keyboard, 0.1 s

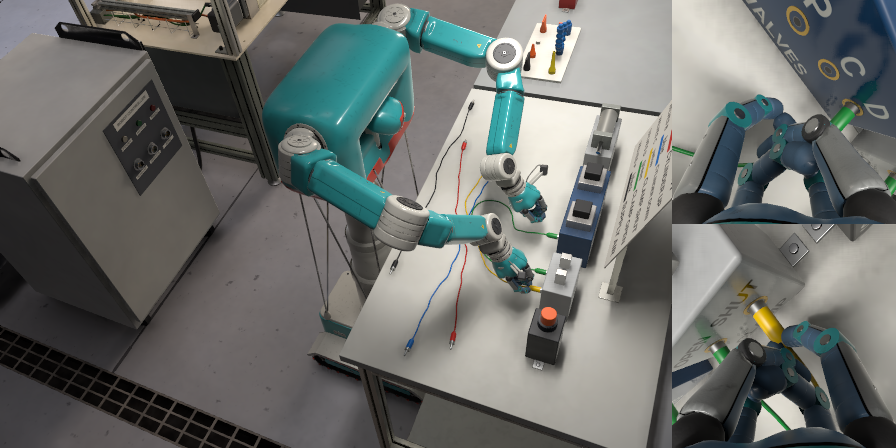R 261 1375 926, 48 85 -22, -77 53 35, 0, tips 0 16 97, 7 0 122, 0 -15 75, -7 0 122. L 337 1370 1136, 53 83 -16, 80 -56 -24, 0, tips 0 -16 98, 10 0 124, 0 15 75, 2 0 116. Base. Camera 1437, -12 75 65, 99 16 0

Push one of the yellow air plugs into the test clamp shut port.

R> a1 w1 index 4 0 2 ring -3 0 2
